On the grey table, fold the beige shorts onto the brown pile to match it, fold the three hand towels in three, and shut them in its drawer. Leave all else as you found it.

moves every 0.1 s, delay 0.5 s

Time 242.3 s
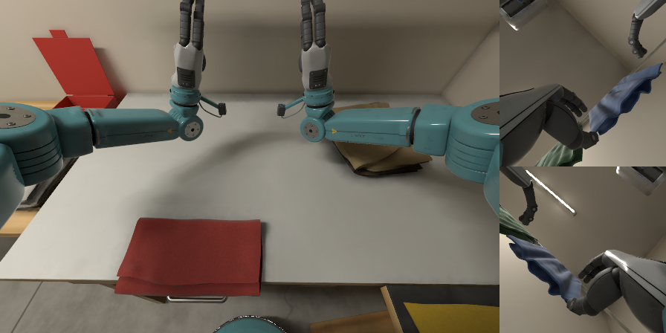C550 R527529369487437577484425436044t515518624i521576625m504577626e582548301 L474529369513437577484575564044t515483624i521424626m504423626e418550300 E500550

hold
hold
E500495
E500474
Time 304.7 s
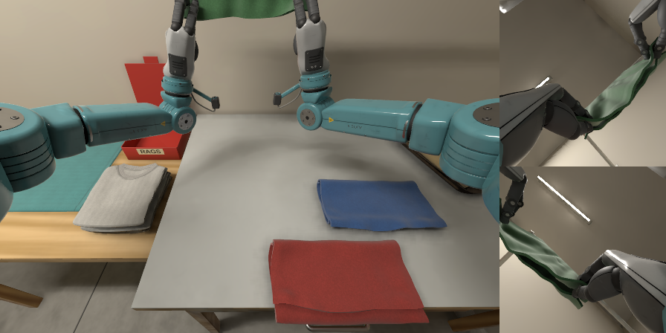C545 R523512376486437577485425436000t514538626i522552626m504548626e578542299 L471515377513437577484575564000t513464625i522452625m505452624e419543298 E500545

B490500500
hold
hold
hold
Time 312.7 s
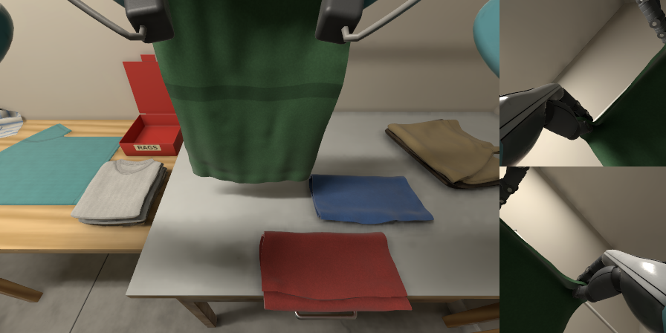C545 R527486324501521598493402521000t514538626i522551626m504548626e601507282 L471486324498521598493598479000t513464625i522453625m505452624e397506279 E500545

hold
hold
hold
hold
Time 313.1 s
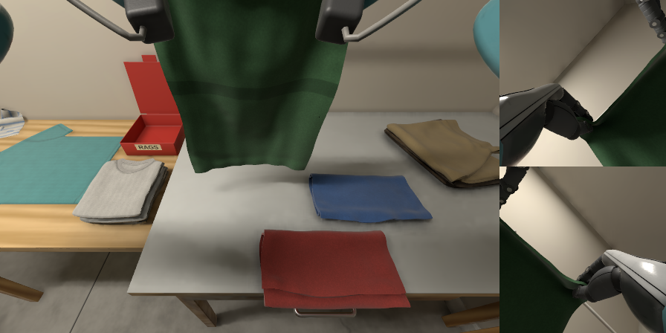C545 R527486324501521598493402521000t514538626i522551626m504548626e601507283 L471486324498521598493598479000t513464625i522453625m505452624e397506280 E500545

R500502505 L500502505
R500503512499500500500 L500503512499500500500
R501505519 L500505519
R501506523498500501500 L500506523498500499500
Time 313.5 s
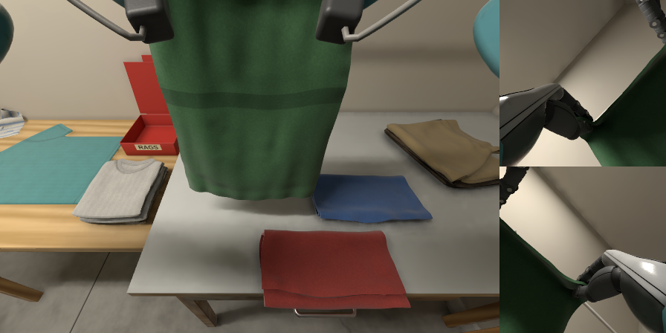C545 R527486324501520598493402520000t514538626i522551626m504548626e601507283 L471486324498521598493598479000t513464625i522453625m505452624e397506280 E500545

R501506527498500501500e501509504 L500507527498500499500
R500507530498500501500e500508504 L500507530498500499500e501508505
R501508532498500501500e499508505 L500508533498500499500e502507504
R501508533497500501500 L500508533498500499500
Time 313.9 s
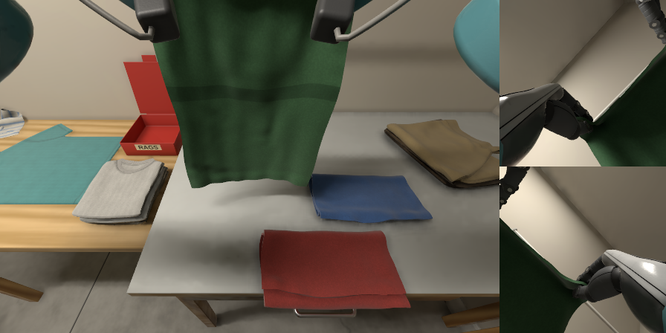C545 R527487329501521598493403521000t514538626i522551626m504548626e601509284 L471487328498522598493597478000t513464625i522453625m505452624e397508282 E500545

R501508534 L500507533498500500500
R500507534498500500500 L500507534497500499500
R500507534498500501500e494506506 L500507534e505507507
R500507534497500501500e494504506 L500507534498500499500e506505506
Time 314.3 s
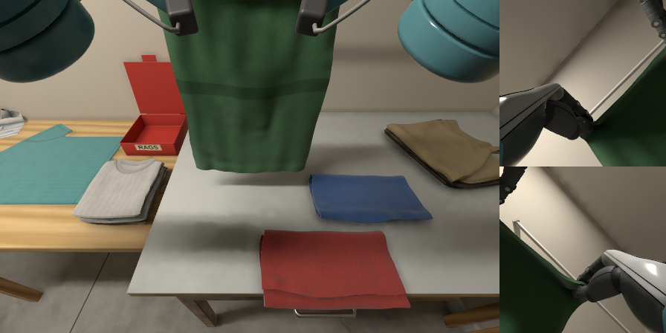C545 R527490341501525597495403525000t514538626i522551626m504548626e601513286 L471490341498525597495597475000t513464625i522453625m505452624e398512284 E500545

R501506533498500501500e493505506 L500507534498500500500e507506507
R500507533498500500500e492506507 L500507534497500500500e508505507
R500506534497500500500e491505507 L500506534e510505508
R500505534e490504507 L500505534498500499500e511506509
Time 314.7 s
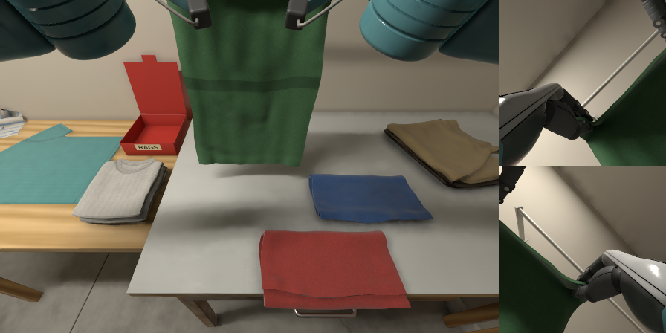C545 R527494356501528596496404528000t514538626i522551626m504548626e599517289 L471494356498528596496596472000t513464625i522453625m505452624e400516287 E500545

R501505534498500500500 L500505533498500499500e512504508
R501506534498500500500 L500505534498500500500
R500505534498500500500 L500505534498500500500
R500505534498500501500 L500505534498500500500
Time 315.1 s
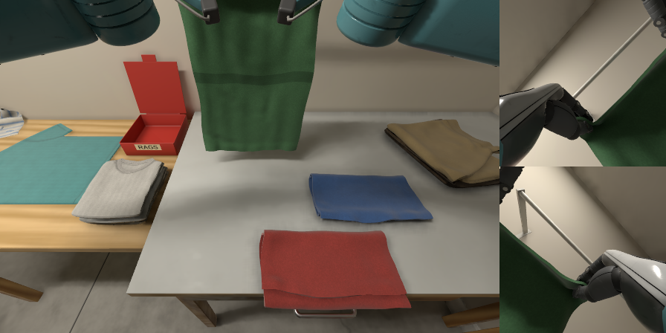C545 R527497372501533595496406533000t514538626i522551626m504548626e595519292 L471497372498532595497595468000t513464624i522453625m505452624e403518290 E500545

R500505534498500501500 L500505534498500500500e518501508
R500504534498500500500 L500505534498500500500
R500503531498500500500e481500506 L500503531498500500500
R500503528498500500500e481499505 L500503528498500500500
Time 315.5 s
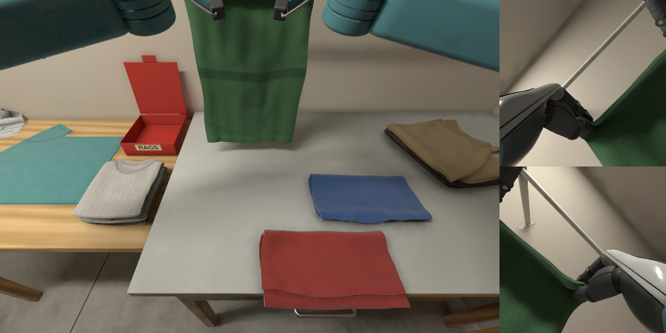C545 R527499385502535594496406535000t514538626i522551626m504548626e590521295 L471499385498535594497594465000t513464624i522453625m505452624e409520294 E500545

R500502523e482500505 L500502523
R500502519499500500500e484501504 L500501519499500500500
R500501515e486499503 L500501515
R501501511499500500500e490500502 L500501511499500500500
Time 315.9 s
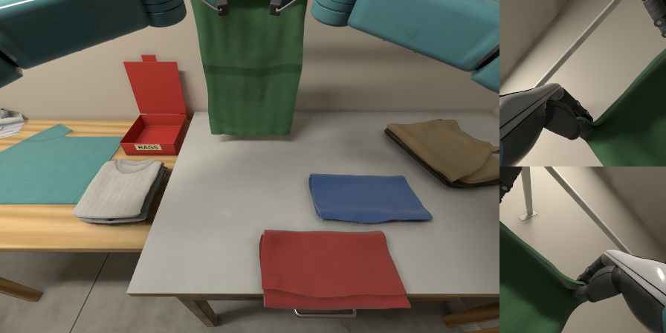C545 R527501399502538592497408538000t514538626i522551626m504548626e581522299 L471501399498538592497592462000t513464624i522453625m505452624e418521298 E500545

R501500505
hold
hold
hold
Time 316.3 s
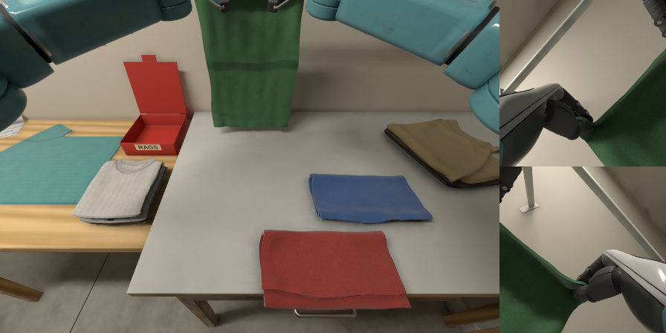C545 R527502408502540592497408540000t514538626i522551626m504548626e574522301 L471502408498540592497592460000t513464624i522453625m505452624e425521300 E500545

hold
hold
hold
hold
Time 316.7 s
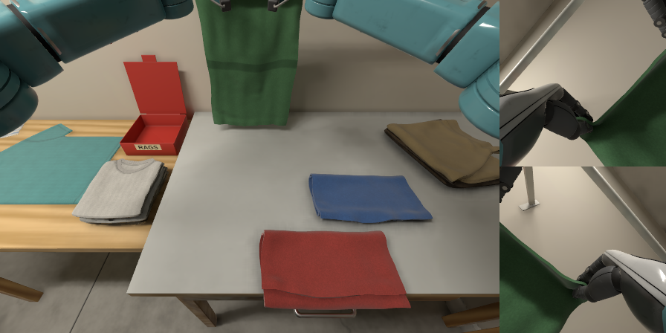C545 R527503409502541591496409541000t514538626i522551626m504548626e573522301 L471503409498541591497591459000t513464624i522453625m505452624e426522300 E500545

hold
hold
hold
hold
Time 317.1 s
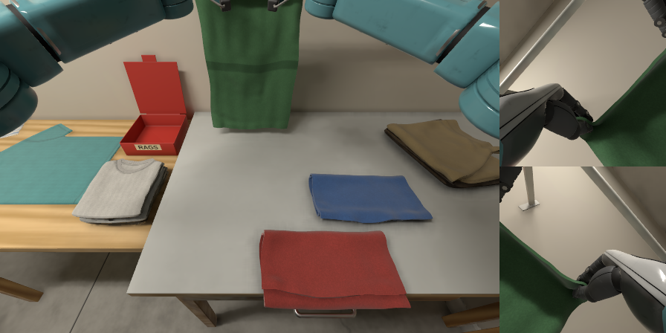C545 R527503409502541591497409541000t514538626i522551626m504548626e573522301 L471503409498541591497591459000t513464624i522453624m505452624e426522300 E500545

hold
hold
hold
hold
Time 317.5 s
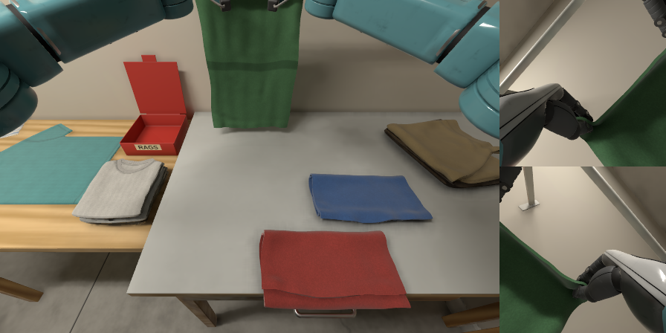C545 R527503409502541591497409541000t514538626i522551626m504548626e573522301 L471503409498541591497591459000t513464624i522453625m505452624e426522300 E500545

hold
hold
hold
hold
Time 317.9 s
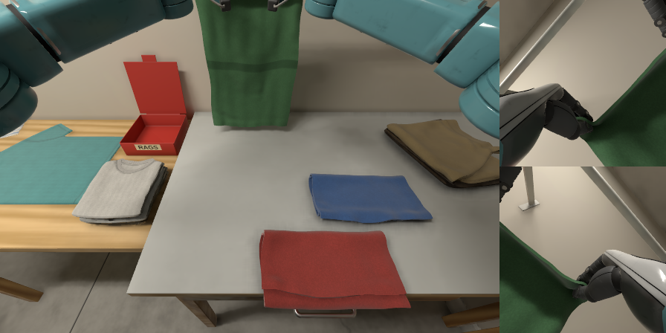C545 R527503409502541591497409541000t514538626i522551626m504548626e573522301 L471503409498541591497591459000t513464624i522453624m505452624e426522300 E500545

hold
hold
R500501496 L500501496
R500503492499500501500 L500503492
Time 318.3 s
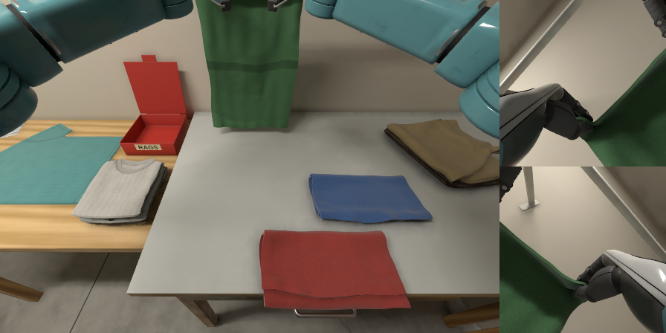C545 R527503409502541591497409541000t514538626i522551626m504548626e573522301 L471503409498541591497591459000t513464624i522453624m505452624e426522300 E500545

R500504488 L500504488499500499500
R500505486499500501500 L499505486
R500507483499500501500 L500507483499500499500
R500508481499500501500 L500508481498500498500
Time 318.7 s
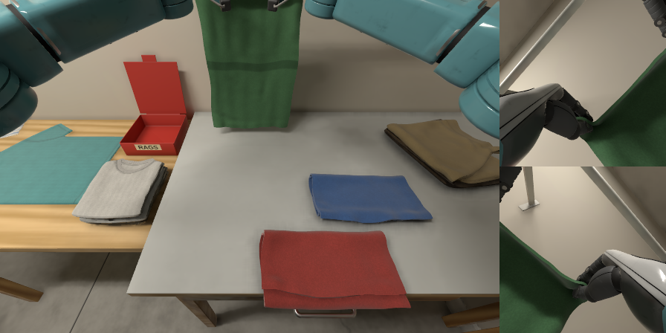C545 R527503409502541591497409541000t514538626i522551626m504548626e574522301 L471503409498541591497591459000t513464624i522453624m505452624e425522300 E500545

R500508479498500501500e516499495 L500508479
R500508479498500502500 L500508479498500499500e484500494
R500508479498500501500 L499508479498500499500e486496494
R500507479497500500500 L500507479497500499500e487497494
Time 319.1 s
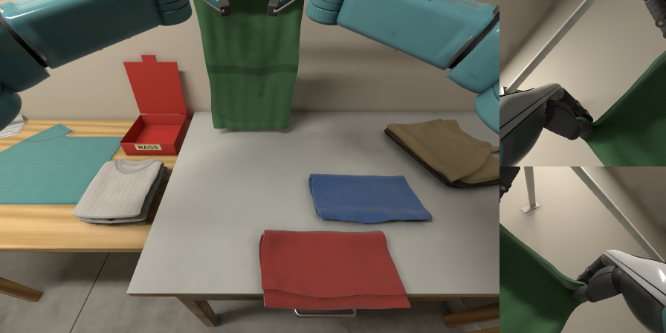C545 R527505403501542591498409542000t514538626i522551626m504548626e579523300 L471505403499541591498591458000t513464624i522453624m505452624e420523299 E500545

R500507478497500500500 L500508479497500500500
R500507478497500500500 L500507479497500500500
R500508479497500500500 L500508479497500500500
R500508480497500500500 L500508479497500500500
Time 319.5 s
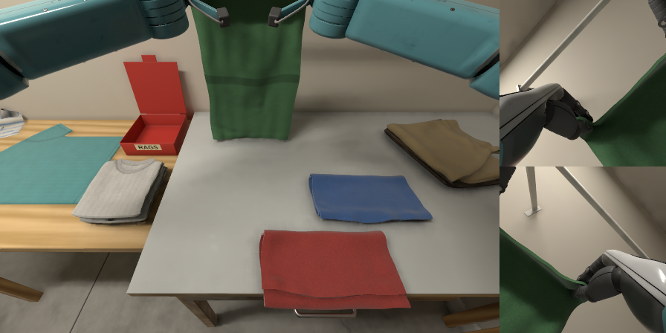C545 R527509394500544590500410544000t514538626i522551626m504548626e586524298 L471509394500544590500590456000t513464624i522453624m505452624e413523297 E500545

R500509480496500500500 L500509480496500501500
R500510480495500500500 L500509480495500501500e493495495
R500511481495500500500 L500510481495500500500
R500511482495500500500e506497496 L500512482495500500500
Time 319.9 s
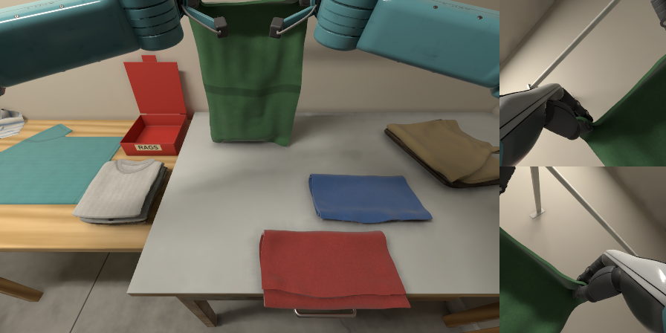C545 R527512384500547588500412547000t514538626i522551626m504548626e591524296 L471512384500547588500588453000t513464624i522453624m505452624e408523295 E500545

R500513482494500500500e506497496 L499513482495500500500
R500513482495500500500e507499496 L499513482495500500500
R500513482495500500500 L500513482494500500500
R500514483494500500500 L500514483494499500500
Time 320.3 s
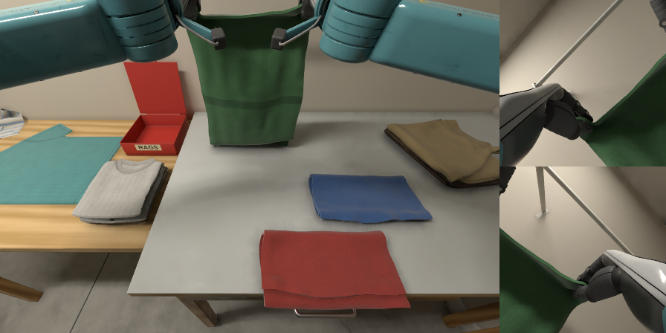C545 R527517375500553585500415553000t514538626i522551626m504548626e595525294 L472517374500553585500585447000t513464624i522453624m505452624e404523293 E500545

R500514483493500500500 L500514483494499500500
R500514483492500500500 L500514483492500500500
R500513483492500500500 L500513483491500500500
R500513483492501500500 L500513483492500500500e497496497
